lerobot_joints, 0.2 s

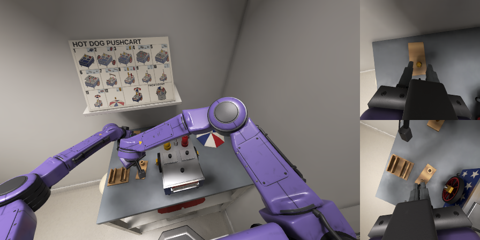R joints 111 -6 61 89 80 58 -136, 465 143 153, 28 19 -94, 56 -83 -1, 7. L joints 75 34 87 65 -95 -46 29, 718 197 77, 55 -21 -81, -36 -93 0, 36. Torso joints 813. Base. Head -12 43. Camera 132 -17 715, 71 -15 -68, -21 -98 0
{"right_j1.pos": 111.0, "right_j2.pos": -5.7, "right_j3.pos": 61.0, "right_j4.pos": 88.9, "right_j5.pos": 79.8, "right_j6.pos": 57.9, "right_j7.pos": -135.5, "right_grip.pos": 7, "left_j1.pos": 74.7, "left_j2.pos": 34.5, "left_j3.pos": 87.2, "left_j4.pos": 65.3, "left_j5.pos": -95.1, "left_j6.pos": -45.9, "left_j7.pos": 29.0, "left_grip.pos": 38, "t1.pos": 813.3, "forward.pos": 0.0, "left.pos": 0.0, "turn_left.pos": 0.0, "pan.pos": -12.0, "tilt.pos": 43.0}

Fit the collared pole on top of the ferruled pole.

{"right_j1.pos": 114.2, "right_j2.pos": -4.3, "right_j3.pos": 63.3, "right_j4.pos": 89.6, "right_j5.pos": 82.2, "right_j6.pos": 61.2, "right_j7.pos": -138.0, "right_grip.pos": 0, "left_j1.pos": 74.7, "left_j2.pos": 34.5, "left_j3.pos": 87.2, "left_j4.pos": 65.3, "left_j5.pos": -95.1, "left_j6.pos": -45.9, "left_j7.pos": 29.0, "left_grip.pos": 38, "t1.pos": 813.3, "forward.pos": 0.0, "left.pos": 0.0, "turn_left.pos": 0.0, "pan.pos": -12.0, "tilt.pos": 43.0}
